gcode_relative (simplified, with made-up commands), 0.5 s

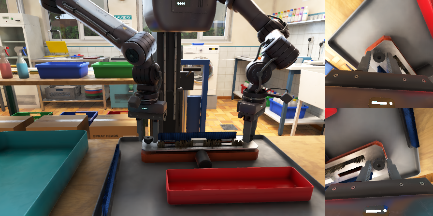R 360 -257 69, 0 0 -100, -58 -81 0, 38. L 467 54 69, 0 0 -100, 46 -89 0, 38. Base. Camera 945 -440 366, -88 35 -31, 37 93 0

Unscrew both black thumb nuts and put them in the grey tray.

T1 G91 G1 X-0.1 Y-0.1 Z-0.5 A-0.1 B0.2 C-60.0 S37.7
T2 G91 G1 X0.2 Y-0.3 Z0.1 A0.1 B-0.3 C-60.3 S37.5
